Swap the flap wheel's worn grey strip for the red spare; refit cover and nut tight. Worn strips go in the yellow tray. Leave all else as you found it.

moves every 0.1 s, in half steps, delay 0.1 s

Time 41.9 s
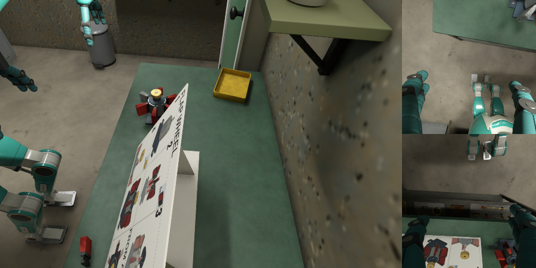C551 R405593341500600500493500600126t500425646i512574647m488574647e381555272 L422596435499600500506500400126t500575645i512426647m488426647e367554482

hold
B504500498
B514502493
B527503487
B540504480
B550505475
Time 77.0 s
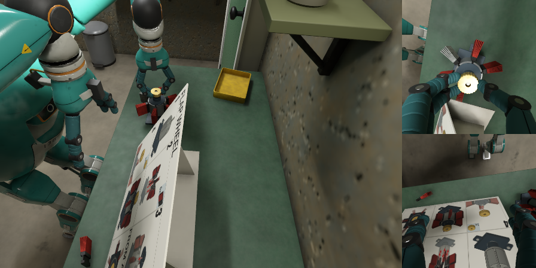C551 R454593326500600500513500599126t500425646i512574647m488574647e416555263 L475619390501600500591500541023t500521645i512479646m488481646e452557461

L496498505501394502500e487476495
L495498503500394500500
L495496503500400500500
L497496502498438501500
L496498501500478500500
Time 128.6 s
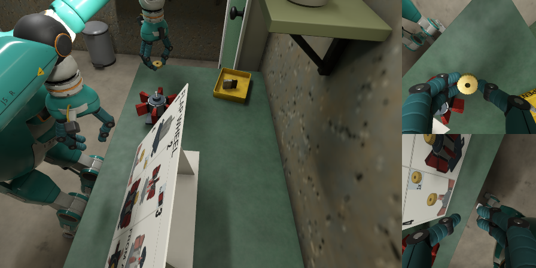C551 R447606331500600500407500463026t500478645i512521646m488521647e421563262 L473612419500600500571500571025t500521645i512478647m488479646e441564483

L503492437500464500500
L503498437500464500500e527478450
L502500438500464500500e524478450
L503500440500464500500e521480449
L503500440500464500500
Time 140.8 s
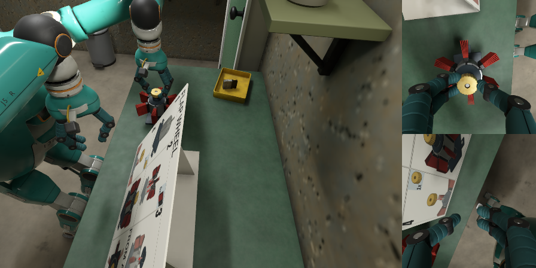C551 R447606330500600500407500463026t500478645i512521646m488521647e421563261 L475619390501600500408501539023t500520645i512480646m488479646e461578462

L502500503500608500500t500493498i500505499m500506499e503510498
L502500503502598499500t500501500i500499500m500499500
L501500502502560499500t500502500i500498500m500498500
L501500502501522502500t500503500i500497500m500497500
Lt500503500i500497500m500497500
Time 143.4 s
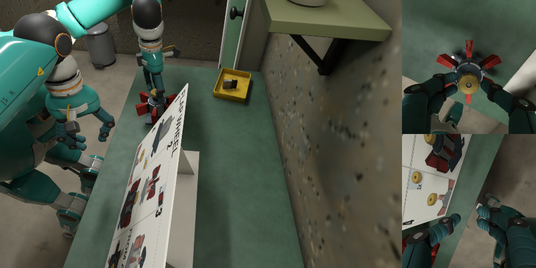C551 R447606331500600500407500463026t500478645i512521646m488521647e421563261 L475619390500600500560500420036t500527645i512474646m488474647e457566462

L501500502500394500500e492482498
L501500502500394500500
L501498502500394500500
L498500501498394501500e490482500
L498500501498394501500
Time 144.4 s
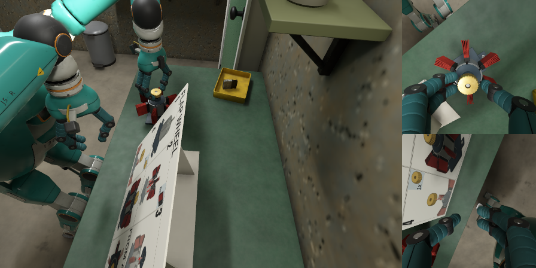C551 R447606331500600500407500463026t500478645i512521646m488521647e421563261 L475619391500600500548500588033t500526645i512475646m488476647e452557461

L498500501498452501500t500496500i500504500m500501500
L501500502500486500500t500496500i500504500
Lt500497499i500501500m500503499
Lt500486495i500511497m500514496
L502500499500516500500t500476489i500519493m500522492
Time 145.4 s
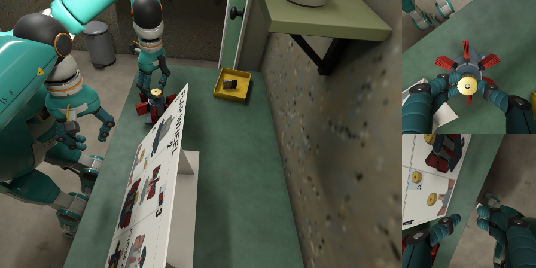C551 R447606331500600500407500463026t500478645i512521646m488521647e421563261 L475619391500600500576500565024t500520645i512481646m488478646e454560462

L501500497500608500500t500482492i500513495m500517494e507514500
L501500497500606500500t500480492i500514495m500518494
L499500496502606499500t500479491
L498500497500606500500
L498500497500606500500t500476489i500517493m500521492e507514500
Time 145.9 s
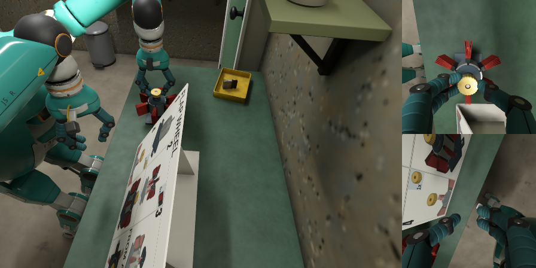C551 R447606331500600500407500463026t500478645i512521646m488521647e421563261 L476619390500600500596500471024t500521645i512481646m488478646e456565462

L496500498500608500500t500473487i500519492m500523491
L496500498500608500500t500472486i500520492m500524490
L494500499500606500500
L494500499502606499500e504510499
L493500500502608499500
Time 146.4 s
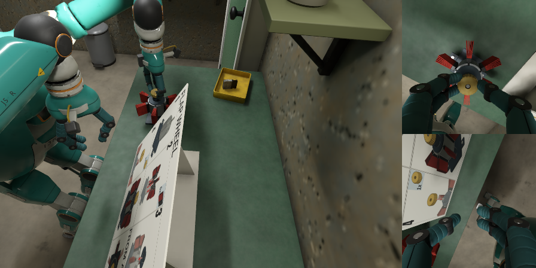C551 R447606330500600500407500463026t500478645i512521646m488521647e421563261 L476620390500600500527500404023t500521644i512481645m488479646e458569462

L493500500500606500500
L494500502500606500500
L492500503500608500500e504512502
L493500505501608502500e503508501
L495500503503606501500
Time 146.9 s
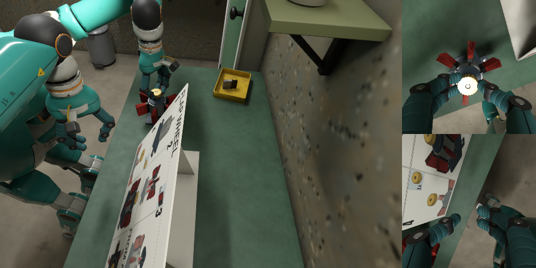C551 R447606330500600500407500463026t500478645i512521646m488521647e421563261 L475620390500600500426500433023t500521644i512481646m488479646e460573462

L496500505502606499500
L497500507500606500500
L497500507500606500500e502512503
L497500507502606499500
L500500507502608499500
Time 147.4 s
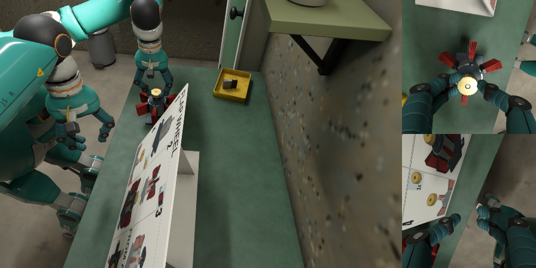C551 R447606330500600500407500463026t500478645i512521646m488521647e421563261 L475620390500600499401501516023t500520644i512481646m488479646e461577462

L502500506501606502500t500482493i500512496m500515495
L502500506501606502500t500497499i500502499m500503499e503510501
L502500506502590499500t500501500i500499500m500499500
L502500503502548499500t500503500i500498500m500498500
L501500502500514500500t500503500i500498500m500497500
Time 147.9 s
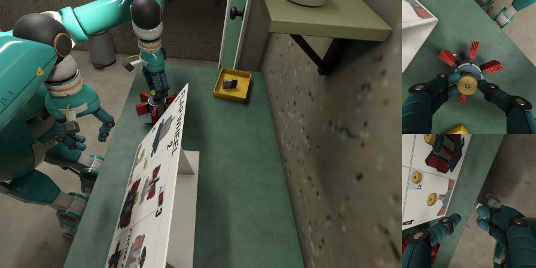C551 R447606331500600500407500463026t500478645i512521646m488521647e421563261 L475620391500600500451500587028t500522645i512478646m488477646e462580461

hold
hold
L500500500500456500500i500500499
L500500500500412500500
L500500500500394500500
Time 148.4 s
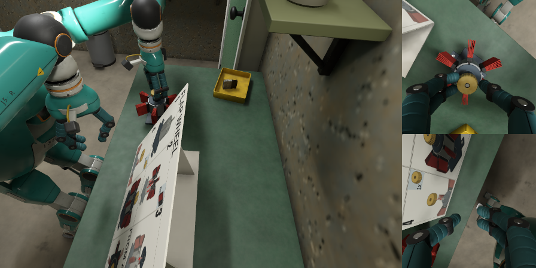C551 R447606330500600500407500463026t500478645i512521646m488521647e421563261 L475620391500600500434500575032t500525645i512476646m488474646e462580462

L499500498500394500500e493482505
L499500498500394500500
L499500498498394501500
L500500500498394501500
L500500500500394500500e493478500
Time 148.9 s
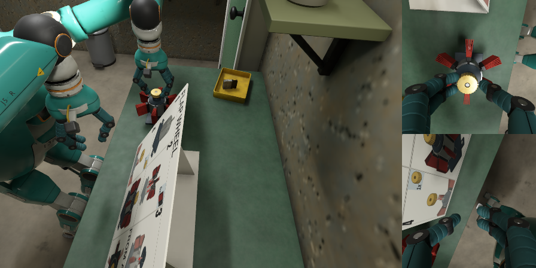C551 R447606330500600500407500463026t500478645i512521646m488521647e421563261 L475620390500600500401500485032t500525645i512476645m488474646e461576462

L502500499500394500500
L501500497498394501500
L502500499498394501500i500499501
L501500502500394500500t500501500i500498501e493482500
L500498500500394500500
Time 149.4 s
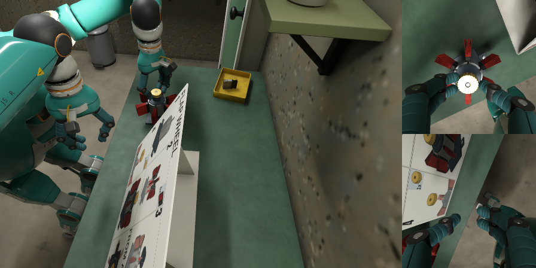C551 R447606331500600500407500463026t500478645i512521646m488521647e421563261 L475620390500600500468500405033t500525645i512475646m488474646e459571462

L500498500500394500500t500501500
L503500501498392501500t500501500e491480501
L503500501498394501500i500499500
L500500500500394500500t500501500
L500500500500394500500
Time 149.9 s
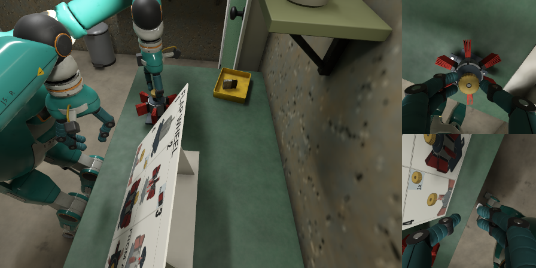C551 R447606331500600500407500463026t500478645i512521646m488521647e421563261 L475619390500600500555500416035t500526645i512474646m488474646e457566462

L501500502500394500500
L501500502500394500500t500501500e490480500
L501500502498394501500
L500500500498394501500
L500500500500394500500
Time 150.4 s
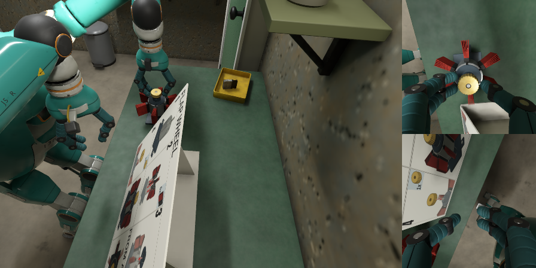C551 R447606330500600500407500463026t500478645i512521646m488521647e421563261 L475620390500600500599500511036t500527645i512474646m488474646e455562462

L499500503500394500500e491480497
L499500503500394500500
L498500501498394501500t500497500i500504500m500504500
L498500501498394501500t500491500e489480498
L500500500500400500500i500504500m500504500
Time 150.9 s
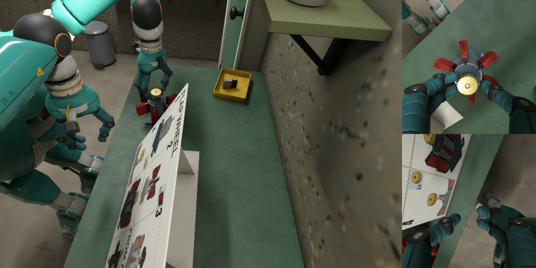C551 R447606331500600500407500463026t500478645i512521646m488521647e421563261 L475620391500600500544500590031t500525645i512476646m488476646e452557462

L500498500500438500500t500497501i500504500m500499500
L500500500t500497499i500504499m500504499
Lt500484494i500513496m500514496
L500500500500500500500t500477490i500517494m500519494
Lm500517494
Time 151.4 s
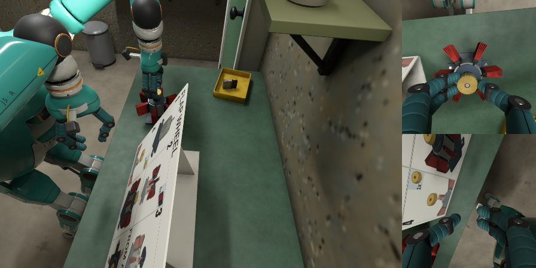C551 R447606331500600500407500463026t500478645i512521646m488521647e421563261 L475620391500600500519500598025t500520645i512479646m488478646e452556461

L500500500500506500500t500478490i500518494m500518494
L500500500500544500500
L500500500500584500500
L502500499500604500500t500478490
L500500500502606499500t500476489i500518493m500519493e507514500
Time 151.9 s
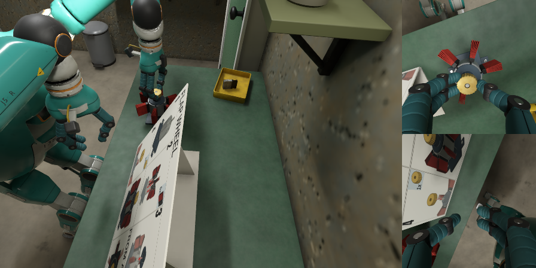C551 R447606331500600500407500463026t500478645i512521646m488521647e421563261 L475620391500600499565500576023t500520645i512479646m488479646e453559462

L499500498502606499500t500475488i500520493m500520493
L499500498502606499500
L499500498500608500500t500473487i500521492m500521492
L497500499500608500500e507512500
L497500499502606499500
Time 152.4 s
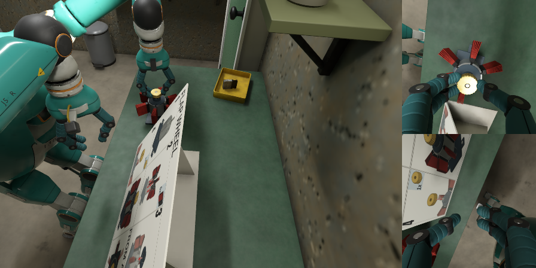C551 R447606330500600500407500463026t500478645i512521646m488521647e421563261 L476620390500600499600500496023t500520645i512480646m488479646e456564462

L497500499502606499500
L497500499500606500500t500474488i500520493m500520493
L496500501500606500500e506514501
L496500501502606499500
L496500501502608499500
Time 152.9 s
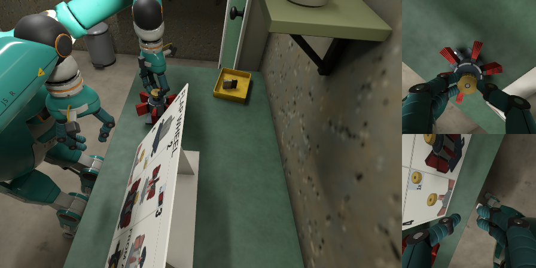C551 R447606330500600500407500463026t500478645i512521646m488521647e421563261 L475620390500600500542500409023t500520645i512480646m488479646e458568462

L497500502500608500500e506514501
L497500502500606500500t500475488i500519493m500518494
L497500502502606499500
L497500502502606499500
L498500504500606500500e504514502
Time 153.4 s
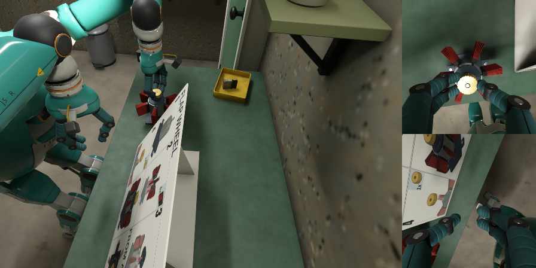C551 R447606330500600500407500463026t500478645i512521646m488521647e421563261 L475620390500600500455500411023t500520645i512480646m488479646e460573462

L498500504500606500500
L498500504500606500500
L498500504500606500500t500476489i500518493e503510501
L499500506502606499500
L501500504502606499500
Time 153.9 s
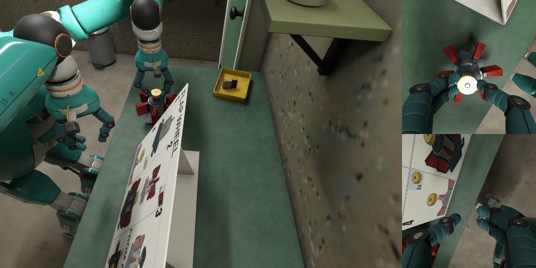C551 R447606330500600500407500463026t500478645i512521646m488521647e421563261 L475620390501600500400500500023t500520645i512480646m488479646e461576462

L501500504500606500500
L501500504500606500500t500482492i500514495m500514495e505514497
L502500503502608499500t500494498i500505499m500505499
L501500502502600499500t500501500i500499500m500499500
L501500502500562500500t500502500i500498500m500498500
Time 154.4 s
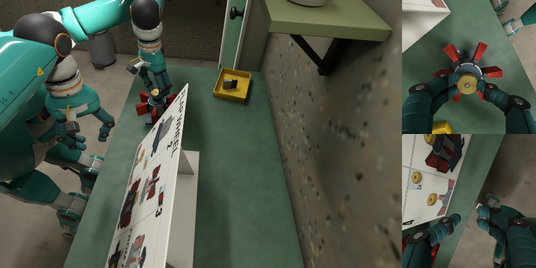C551 R447606330500600500407500463026t500478645i512521646m488521647e421563261 L475620391500600500438500578025t500521645i512479647m488478647e462581461

Lt500503500i500497500m500497500
Lt500504500i500497500m500496500
Li500497500
L500500500500494500500m500499500
L500500500500458500500t500502500e497490499
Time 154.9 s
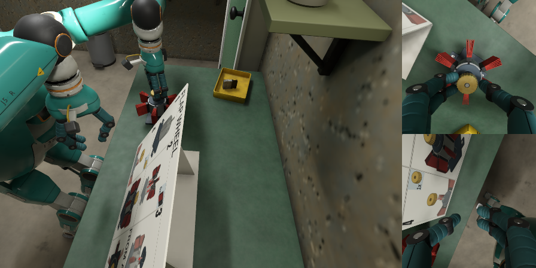C551 R447606331500600500407500463026t500478645i512521646m488521647e421563261 L475620391500600500452500588034t500525645i512474647m488474647e462581461

L499500498500418500500
L499500498500400500500e496484501
L499500498500398500500t500501500
L499500498498398501500e494482502
L500500500498398501500
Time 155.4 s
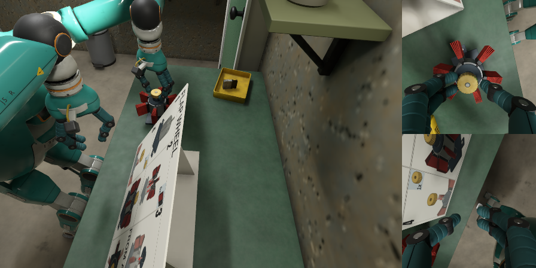C551 R447606330500600500407500463026t500478645i512521646m488521647e421563261 L475620390500600500402500518036t500527645i512474647m488474647e461577462

L500498500500398500500
L501500497500398500500e496486501
L501500497498398501500
L500500500498398501500e493480500
L500500500500398500500
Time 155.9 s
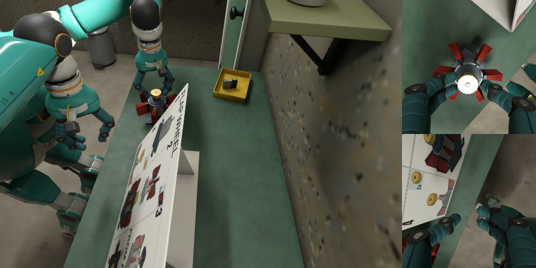C551 R447606330500600500407500463026t500478645i512521646m488521647e421563261 L475620390500600500423500437036t500527645i512474647m488474647e460573462

L502500499500398500500
L502500499500398500500
L503500501500398500500e493482500
L501500502498398501500
L500500500498398501500
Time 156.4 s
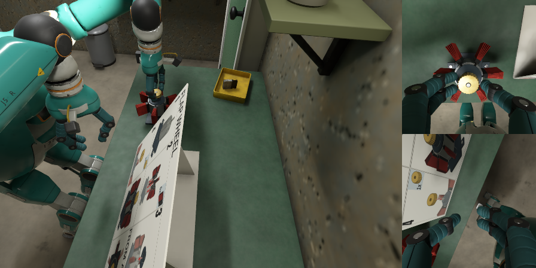C551 R447606330500600500407500463026t500478645i512521646m488521647e421563261 L475620390500600500508500400036t500527645i512474647m488474647e458569462

L500500500500398500500
L503500501500398500500e492480498
L501500502500398500500
L501498502500398500500
L500500500498398501500
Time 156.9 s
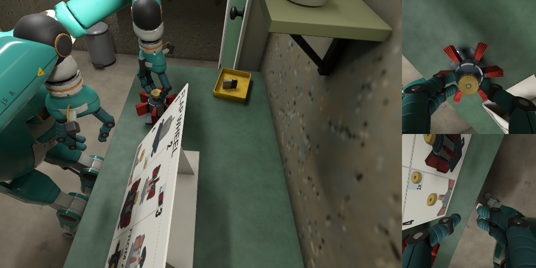C551 R447606330500600500407500463026t500478645i512521646m488521647e421563261 L475620390500600500591500458036t500527645i512474647m488474647e456565462

L501500502498396501500e491484501
L499500503500398500500
L498500501500398500500
L500500500500398500500e492482498
L501500502498398501500t500497500i500505500m500504500
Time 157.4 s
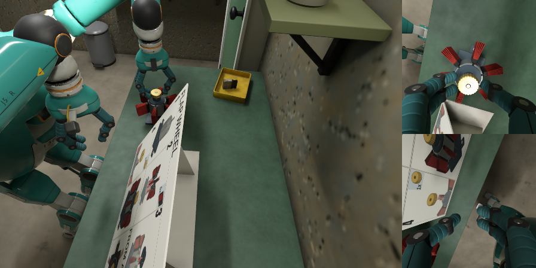C551 R447606330500600500407500463026t500478645i512521646m488521647e421563261 L475620391500600500591500542036t500527645i512474647m488474647e454560462

L498500501498398501500t500496500m500505500
L498500501500404500500t500496500i500505500m500505500
L500500500500440500500t500496500i500505500m500501500e492486496
L500500500500480500500t500496501i500502500m500499500
Lt500501500m500501499
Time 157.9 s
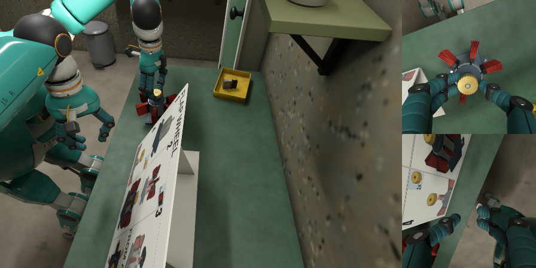C551 R447606330500600500407500463026t500478645i512521646m488521647e421563261 L475620391500600500537500593028t500523646i512479647m488476647e452557461

Lt500489496i500510497m500512497
L500500500500508500500t500478490i500519493m500520493
L500500500500544500500t500471486i500525490m500524491
L503500501500582500500t500477490i500519492m500519493
L503500501500600500500t500482492i500515494m500515495
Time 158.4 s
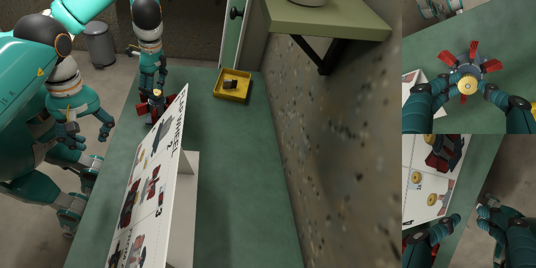C551 R447606330500600500407500463026t500478645i512521646m488521647e421563261 L475620391500600500557500582023t500521645i512481646m488479646e453559462

L502498499502604499500t500482493e509514499
L500498500502606499500m500514496
L499500498500606500500
L499500498500604500500e507514500
L499500498500604500500t500482493i500514495
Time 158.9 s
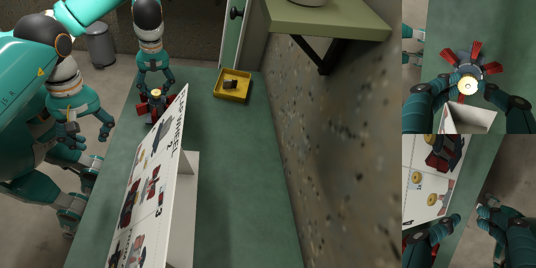C551 R447606331500600500407500463026t500478645i512521646m488521647e421563261 L475620390500600500600500498024t500521645i512481646m488479646e456564462

L499500498502604499500
L497500499502606499500e506512498
L497500499500606500500t500479491i500516494m500516494
L497500499500604500500t500481492i500514495m500514495
L497500499500604500500t500479491i500516494m500515495
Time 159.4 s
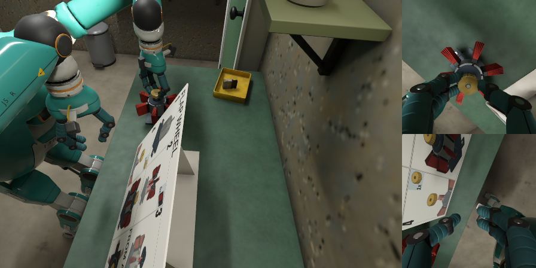C551 R447606330500600500407500463026t500478645i512521646m488521647e421563261 L475620390500600500554500416024t500521645i512481646m488480646e458568462

L496500501500606500500t500477489i500518493m500517494e506512498
L496500501502606499500t500475488i500519492m500518493
L496500501502604499500
L497500502500604500500t500476489
L497500502500606500500i500520492m500519493e502510503
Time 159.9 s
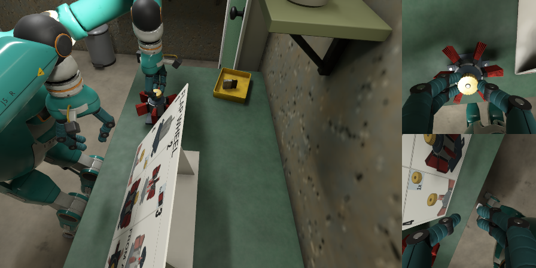C551 R447606330500600500407500463026t500478645i512521646m488521647e421563261 L475620390500600500450500413023t500521645i512481646m488480646e460573462

L495500503500606500500
L498500504500606500500
L499500503500606500500
L498500501500600500500
L498500501500564500500e502504499
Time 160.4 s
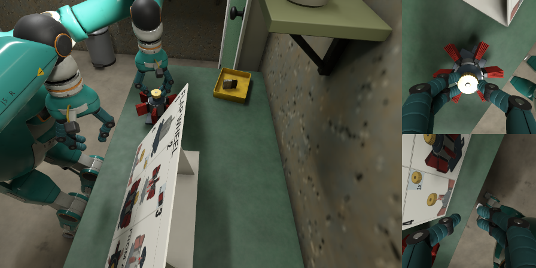C551 R447606331500600500407500463026t500478645i512521646m488521647e421563262 L475620391500600500402500482023t500521645i512479647m488482646e461577462

L499500496t500476488i500525490m500514494
L498500494500506500500t500476489m500512495
hold
hold
Lt500482492i500520493m500509497
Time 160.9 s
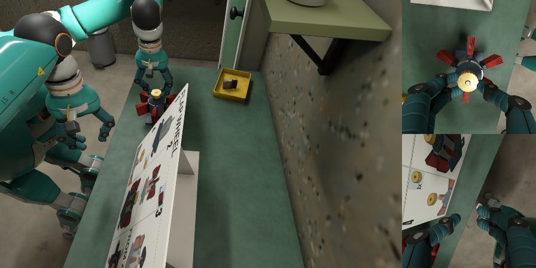C551 R447606331500600500407500463026t500478645i512521646m488521647e421563261 L475620391500600500400500501024t500521644i512476647m488483646e461577462

Lt500494498i500507498m500503499
Lt500501500i500499500m500499500
Lt500502500i500498500m500498500
L500500493t500503500i500497500m500497500
Lt500503500i500497500m500497500
Lt500503500
Lt500501500i500499500m500499499
L499500498500492500500
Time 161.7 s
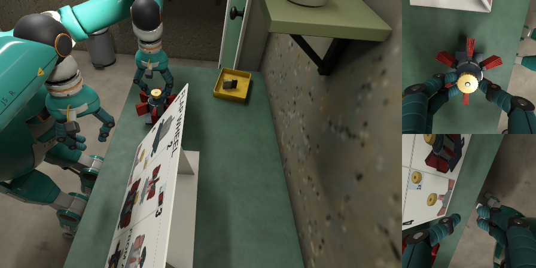C551 R447606330500600500407500463026t500478645i512521646m488521647e421563261 L475620391500600500400500502032t500525644i512472647m488478646e461577462

L499498498500456500500i500501500
L501498497500426500500
L500498500500444500500
Lm500502500
hold
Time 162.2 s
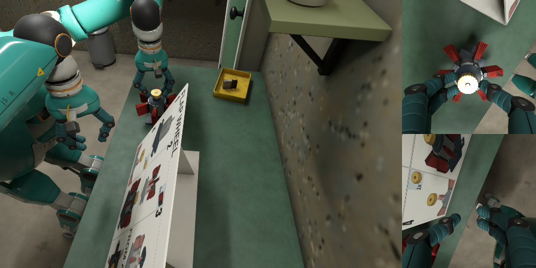C551 R447606330500600500407500463026t500478645i512521646m488521647e421563261 L475620390500600500407500464032t500525644i512473647m488478645e461575462

L500500500500500500500t500498501i500505500m500501501
Lt500497501i500506500m500503501
Lt500497501i500506500
Lt500496500i500506499m500499500
Lt500494498i500506498m500504499
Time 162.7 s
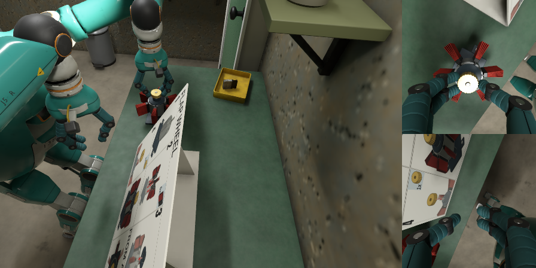C551 R447606331500600500407500463026t500478645i512521646m488521647e421563261 L475620390500600500407500464027t500522646i512478647m488479646e461575462

Lt500482493i500514495m500514495
L500502500500504500500t500475488i500521492m500521492
L500502500500520500500t500481492i500516494m500515495
L500500500500538500500t500480492i500517494m500515495
L500500500500548500500t500478490i500519493m500517494e499502503
L502502499500546500500t500475489i500522492m500519493
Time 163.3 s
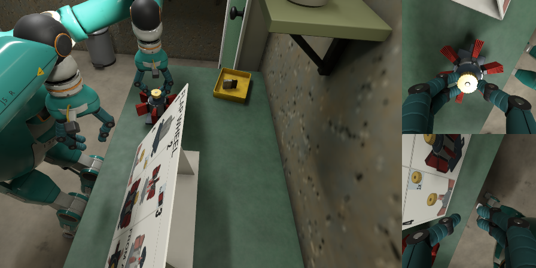C551 R447606331500600500407500463026t500478645i512521646m488521647e421563262 L475620391500600501401500486023t500520645i512478647m488483645e461576462

L499500496498530501500t500474487i500525491
Lt500474488m500515494
Li500524491m500514495
Lt500476489m500513495
Lt500482492i500518494m500510496
Lt500494498i500507499m500504499
Lt500501500i500499500m500499500
Lt500502500i500498500m500498500
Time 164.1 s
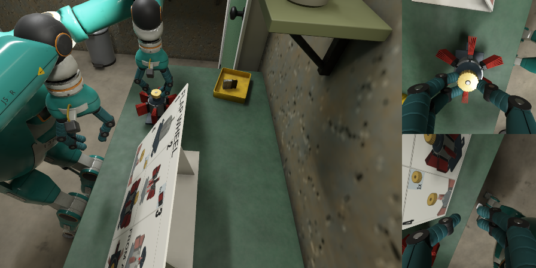C551 R447606331500600500407500463026t500478645i512521646m488521647e421563262 L475620391500600500400500499025t500522645i512476647m488483646e461577462

Lt500503500i500497500m500497500
L500500493499502498500t500504500i500497500m500496500
Lt500506500i500496499m500491500
L499500496i500498499m500490500
Lt500503501i500499500m500491501
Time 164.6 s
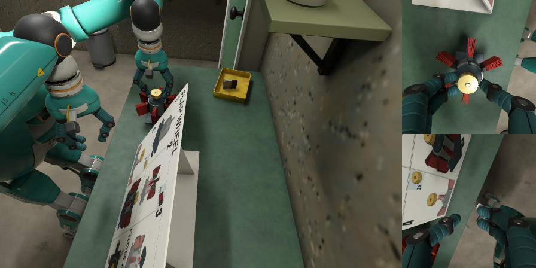C551 R447606330500600500407500463026t500478645i512521646m488521647e421563261 L475620390500600500400500500037t500527645i512472646m488474646e461577462

Lm500497501
L500498500
L500486500m500502500
L500470500t500505500i500496500m500497500
L500452500t500513500i500488500m500488500
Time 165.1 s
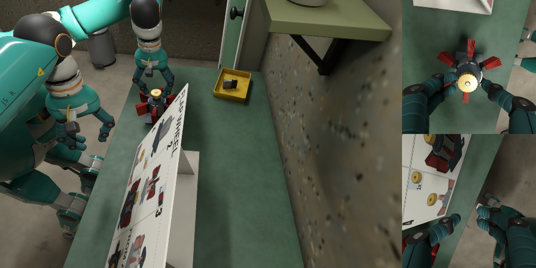C551 R447606330500600500407500463026t500478645i512521646m488521647e421563262 L475617390501600500400501500041t500529646i512471647m488471647e461575461

L498440501t500521500i500480500m500480500
L500434500t500525500i500475500m500475500e484450491
L500434500t500527500i500472500m500473500e482446491
L500444500t500528499i500472499m500473499e483456492
L500462500t500519499m500482499e485466496
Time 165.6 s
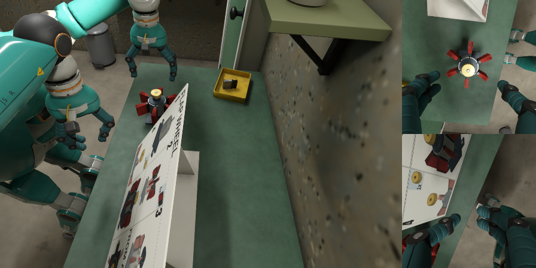C551 R447606330500600500407500463026t500478645i512521646m488521647e421563262 L474600390500600500400500500112t500565646i512436648m488436647e457564459

L500478500m500490499e491478497
Lm500496500
hold
hold
hold
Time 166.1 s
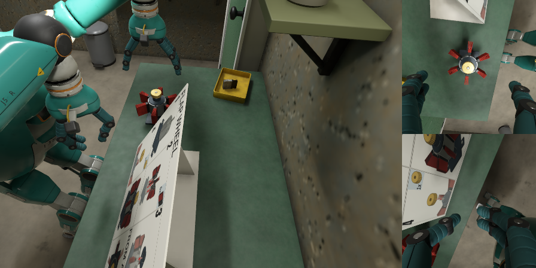C551 R447606331500600500407500463026t500478645i512521646m488521647e421563261 L474598390500600500400500500126t500575645i512426646m488425647e456562459

hold
hold
hold
hold
hold
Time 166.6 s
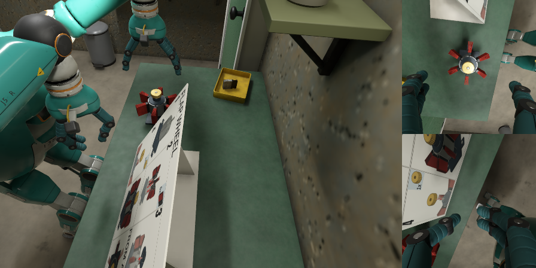C551 R447606330500600500407500463026t500478645i512521646m488521647e421563261 L474598390500600500400500500126t500575645i512426646m488426647e456562459

hold
